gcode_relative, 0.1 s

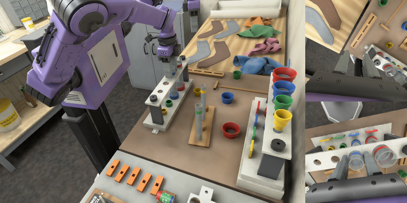R 357 72 152, 0 0 -100, 13 99 0, 43. L 410 317 236, -1 1 -100, 22 -98 -1, 37. Base. Camera 579 -599 583, -35 70 -63, 93 32 -16

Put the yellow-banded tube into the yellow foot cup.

T1 G91 G1 X-0.6 Y-0.4 Z8.6 A0.0 B0.0 C0.0 S48.0
